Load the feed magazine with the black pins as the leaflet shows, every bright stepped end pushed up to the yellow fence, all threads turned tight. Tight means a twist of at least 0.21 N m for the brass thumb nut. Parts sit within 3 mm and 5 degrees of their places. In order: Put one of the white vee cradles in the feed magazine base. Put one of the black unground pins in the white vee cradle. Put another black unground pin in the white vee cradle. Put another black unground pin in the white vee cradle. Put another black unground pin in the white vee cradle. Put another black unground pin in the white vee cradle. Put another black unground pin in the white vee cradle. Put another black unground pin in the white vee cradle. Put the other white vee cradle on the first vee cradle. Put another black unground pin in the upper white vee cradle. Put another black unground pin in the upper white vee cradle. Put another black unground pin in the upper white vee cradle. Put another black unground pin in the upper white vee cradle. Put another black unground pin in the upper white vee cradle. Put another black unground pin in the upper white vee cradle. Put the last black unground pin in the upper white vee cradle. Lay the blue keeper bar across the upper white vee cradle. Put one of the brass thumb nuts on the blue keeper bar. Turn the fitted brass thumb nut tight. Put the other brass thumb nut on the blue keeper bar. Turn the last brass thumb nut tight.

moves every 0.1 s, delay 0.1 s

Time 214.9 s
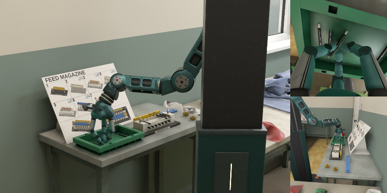C515 R452667701497600498588504548013t500484652i513507652m487507652e533603697

R500507500
R500504500
hold
R501503500i501501501
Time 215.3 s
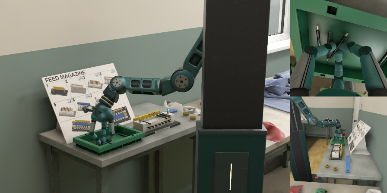C515 R452669701496600498588504548013t500484652i512507652m487507652e533603697

Rm499500501
Ri502501501
hold
Rt500503500i499499501m501499501
Rt500502499i498499499m502499499
Rt500506498i493496497m507496497
Rt500507497i490494495m510494495
Rt500505498i494496497m506496497
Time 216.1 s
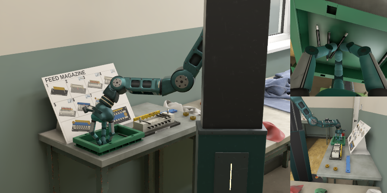C515 R452670701496600498588504548007t500487652i510506651m490506651e533603697

R501502500i497498499m503498499
hold
hold
R501501500
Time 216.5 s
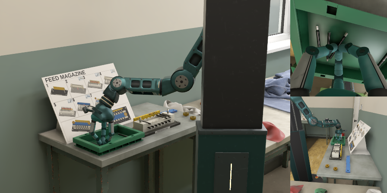C515 R452670701496600498588505548002t500488651i507504650m493504650e533603697

R501499500
R501494500
R500487500
R500480500
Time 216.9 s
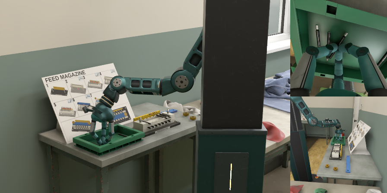C515 R452669701497600498588504548002t500489651i507504651m492504651e533603697

R500477500
R500481500
R500487500
R500493500
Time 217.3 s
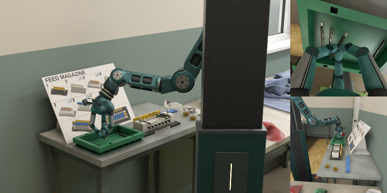C515 R452661701496600498588504548002t500489651i507504651m492504651e534604697

hold
Ri496498498m503498498
hold
hold
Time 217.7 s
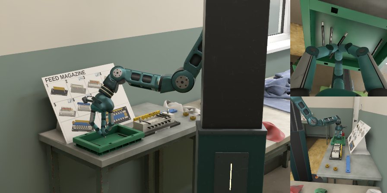C515 R452659701497600498588504548002t500489651i507504651m492504651e534604697

R502497502
R505494505500499500500
R511489510500498500500
R516485516500497500500
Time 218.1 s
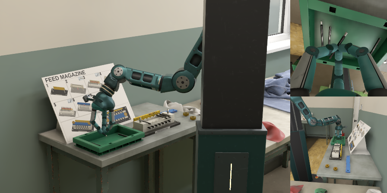C515 R453657702497600498587504549002t500489651i507504651m493504651e534604697

R523482523500496500500
R529482529500495500500
R534485534500495500500
R538489537500494499500
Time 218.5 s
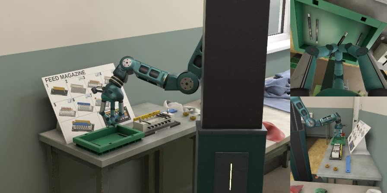C515 R463650712496600498584505554002t500489651i507504651m493504651e540606700

R540493538501493499500
R541496538501493499500
R542499538501494498500
R543500538502494499500
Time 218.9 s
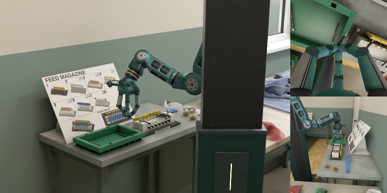C515 R479648727496600498579504561002t500489651i507504651m493504651e548608704

R543500538502494500500
R542500538503494501500
R541501537504494501500
R539504536505494501500
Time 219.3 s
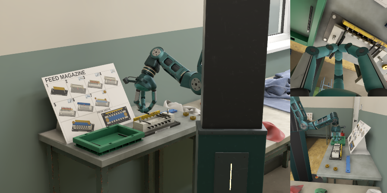C515 R497647743495600501573503568002t500489651i507504651m493504651e554609707

R534508532505495501500
R527513527504496500500
R518518520501498498500
R510520515499499496500
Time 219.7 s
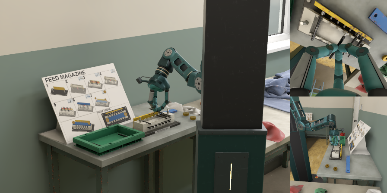C515 R509651755493600506569500573002t500489651i507504651m493504651e559609709

R504518510497499496500
R501514507496499496500
R499510504497500497500
R498506503498500497500
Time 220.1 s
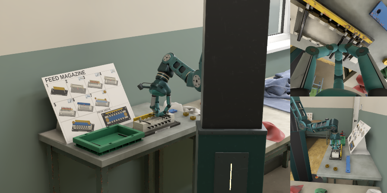C515 R511658759498600501568500573002t500489651i507504651m493504651e558608714

R498503501
R498501501
R498500501
hold
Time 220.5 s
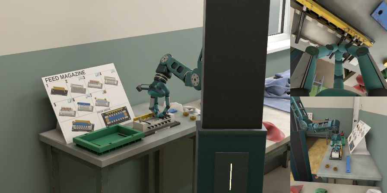C515 R511660760500600500568500573002t500489651i507504651m493504651e556607716

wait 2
Rt500503499i498499498
Rt500499500i502501500m499501500
Rt500496501i506503501m494503501
Rt500495501i507504502m493504502
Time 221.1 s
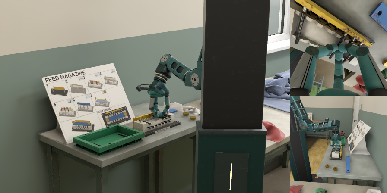C515 R510660760500600500568500573003t500488651i508504651m492504651e556607716

hold
hold
hold
R500499500
R500496500500500501500
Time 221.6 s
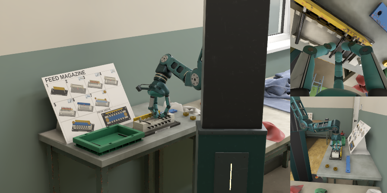C515 R510660760500600500568500573016t500483652i514508652m486508652e556607716

R499491499502500502500
R495485494503500503500
R489480487503500503500
R480480479501500502500
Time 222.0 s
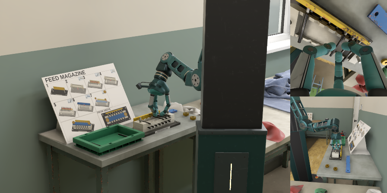C515 R510656759498600503568500573016t500483652i514508652m486508653e556607714

R473484471499500500500
R466490465497499499500
R462496462496499498500
R460501460496499498500
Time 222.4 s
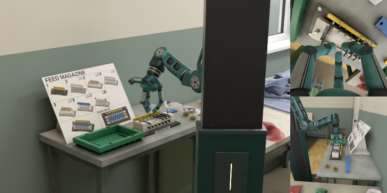C515 R499649748497600502567500574016t500483652i514508652m486508653e554608710

R460503459
R461504459498499500500
R461504459499499501500
R461505459499499502500
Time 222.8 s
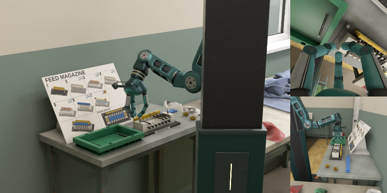C515 R483650731500600499567501575016t500483652i514508652m486508653e547607707

R461505459499499502500
R461505460499499501500
R462505461499499501500
R464508463499499502500
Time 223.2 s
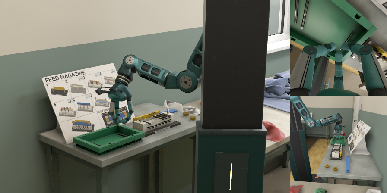C515 R467652715499600498565503576016t500483652i514508652m486508653e539605703

R468510467
R474512473
R479512479
R485511485
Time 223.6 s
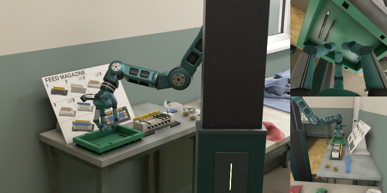C515 R454656701498600497565504576016t500483652i514508652m486508653e530601699

R491508490
R495504495
hold
hold
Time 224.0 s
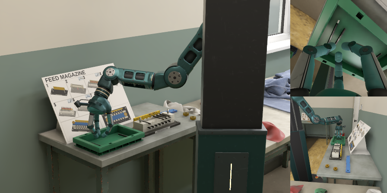C515 R449660696497600497565504576016t500483652i514508652m486508653e526599698

hold
hold
R501504500m501500500
R501509500t500504499i495497498m505497498
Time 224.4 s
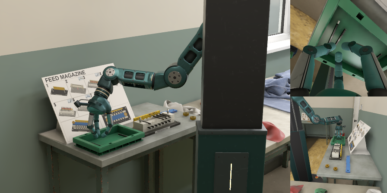C515 R449660696497600497565504576016t500483652i514508652m486508653e526599698

R501515500t500501500i499499500m501499500
R500517500t500503499i496498498m504498498
R500517500t500499501i501501501m499501501
R500514500
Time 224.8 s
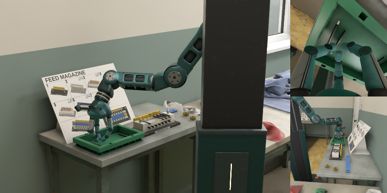C515 R449665696497600497565504576011t500486652i512507652m488507652e526599698

R500510500
R500506500
R500504500
hold
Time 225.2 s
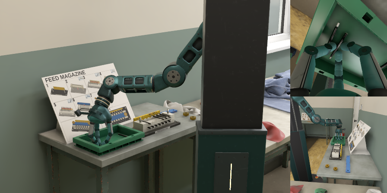C515 R449669696497600497565504576013t500485653i513507652m488507652e525599698

R500504500m499501500
hold
Ri501501501
Ri502501501m499501501
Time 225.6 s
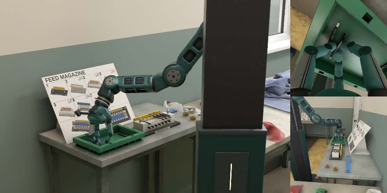C515 R449669696497600497565504576013t500485653i512507652m487507652e525598698

Rt500503500i499500501m501500501
Rt500503499i499499500m501499500
Rt500506497i494497497m506497497
Rt500508496i490494495m509495495
Rt500505498i494496497m506497497
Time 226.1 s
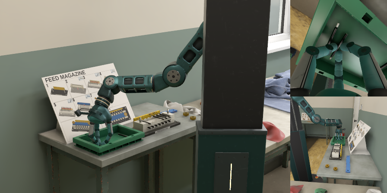C515 R449669696497600497565504576008t500488652i510506651m489506651e525598698

Ri497498499m503498499
hold
hold
R501501500
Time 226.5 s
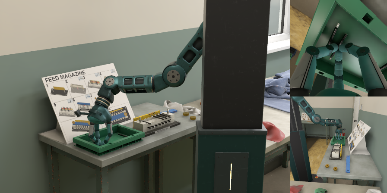C515 R449670696497600497565505576003t500489651i508505650m491505650e525598698

R501499500
R501494500
R501487500
R500480500
